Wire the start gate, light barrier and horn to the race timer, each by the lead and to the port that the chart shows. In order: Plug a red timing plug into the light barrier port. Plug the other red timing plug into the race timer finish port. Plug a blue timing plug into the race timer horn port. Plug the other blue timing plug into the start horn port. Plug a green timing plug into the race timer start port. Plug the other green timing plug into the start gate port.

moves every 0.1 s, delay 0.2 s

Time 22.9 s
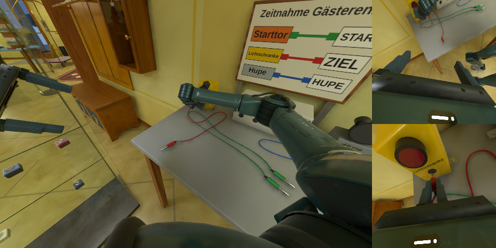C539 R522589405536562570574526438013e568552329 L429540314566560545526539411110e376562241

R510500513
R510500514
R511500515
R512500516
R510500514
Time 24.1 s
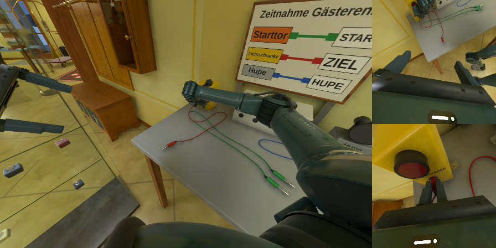C539 R526589409535563569575525438013e569552329 L429540314566560545526539411110e376562241

R499500498
hold
hold
R499499499500500500518
R500499500
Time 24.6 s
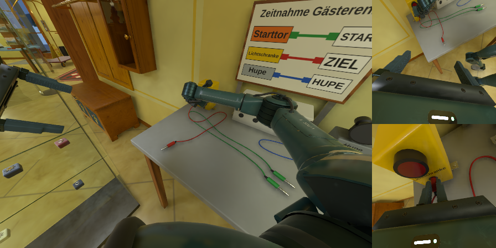C539 R525589408536562570575526439013e569552329 L429540314566560545526539411110e376562241

hold
hold
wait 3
R499500499
R498499498
R495494493
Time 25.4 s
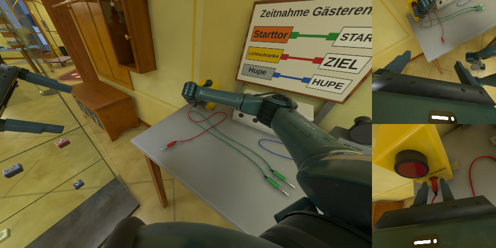C539 R525588408536562570575526439031e569552329 L429540314566560545526539411110e376562241

R491488488
R487484482500498500500
R485483479499495499500
R488487480499490499500
R490493484499486499500
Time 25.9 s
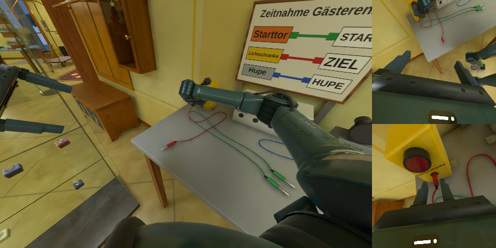C539 R520582401533562571577526441031e569550329 L429540314566560545526539411110e376562241

R493498486499483499500
R493499487499481498500
R494499487499481498500
R493500487499481499500e522494492
R493500487499480499500e522495491
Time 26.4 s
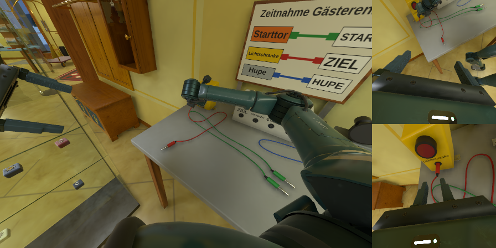C539 R516580394512563577592523467031e579549326 L429540314566560545526539411110e376562241

R494499487500480498500e522497490
R494501487500481498500
R493500487500481499500
R493500487499481499500
R494499487500481498500
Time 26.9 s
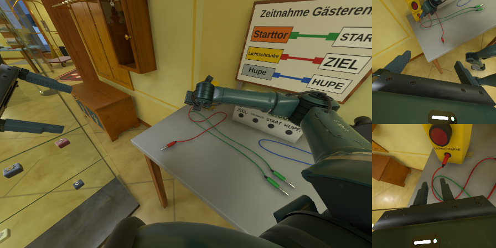C539 R512580388489563577598520497031e590548321 L429540314566560545526539411110e376562241

R494499486500480498500
R493500486500480499500
R493500486500481499500
R493500486500481498500
R494499486501481498500
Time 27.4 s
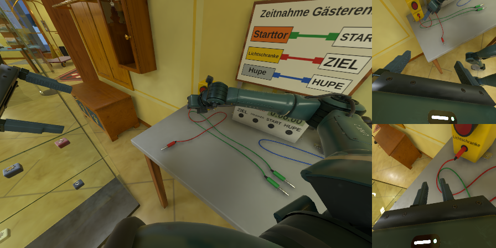C539 R508580380463564567592517535031e599547315 L429540314566560545526539411110e376562241

R494499487501480499500
R493500486501480499500
R494500486501481499500e508493494
R493501486501481499500e505494496
R494502487501481499500
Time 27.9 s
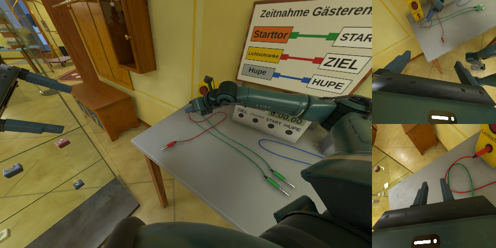C539 R505580373445564553577514563031e604545311 L429540314566560545526539411110e376562241

R494505486501480498500
R494505485501480499500
R494506485501480499500
R494506485502480499500
R494505486502480499500
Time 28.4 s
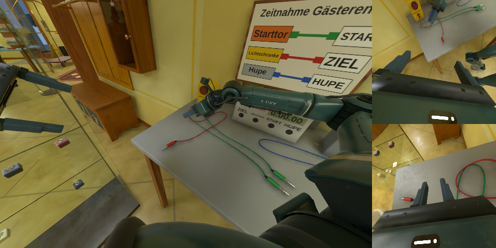C539 R502581366431565532551511586031e605545310 L429539314566560545526539411110e376561241

R494505485502480499500
R494505486502481500500
R494506486502481500500
R494506485502480500500
R494505485502480499500
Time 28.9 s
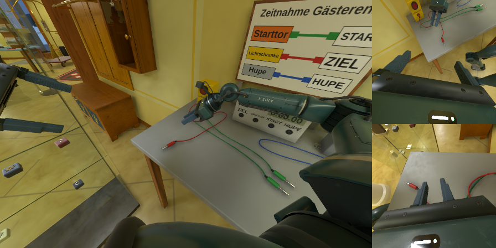C539 R499584358425565509518508598031e602548312 L429539314566560545526539411110e376561241

R495505486502480499500
R495505486501481500500
R495506486501481500500
R495505486502481501500
R495506485502480501500
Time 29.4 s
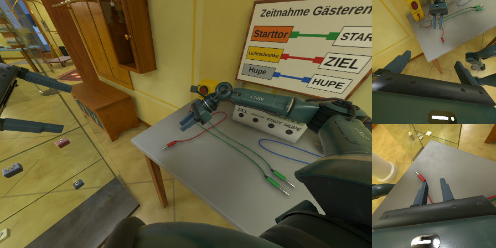C539 R495587350427566481479504598031e596551316 L429539314566560545526539411110e376561241

R495506485502481500500
R495505486502481500500
R496504487501482501500e485501508
R497504490501485501500
R497503493501489500500
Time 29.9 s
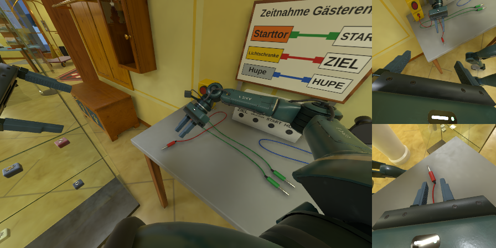C539 R493590343436566461449501586031e589554321 L429539314566560545526539411110e376561241

R498502495501494500500
R499501498500498500500
hold
hold
hold
